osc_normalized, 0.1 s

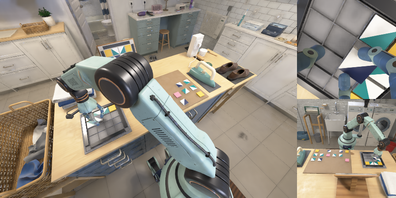R 418 318 64, -26 -1 -97, 97 -1 -26, 48, tips 0 -41 147, 25 12 149, -24 10 149. Base. Camera 41 175 601, 53 -29 -79, -48 -88 0

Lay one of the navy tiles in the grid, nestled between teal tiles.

[0.000, 0.006, -0.003, 0.000, 0.000, 0.000, 0.54, 0.000, 0.000, 0.000, 0.000, 0.000, 0.000, 0.000, 0.000, 0.000, 0.000, 0.000, 0.000]
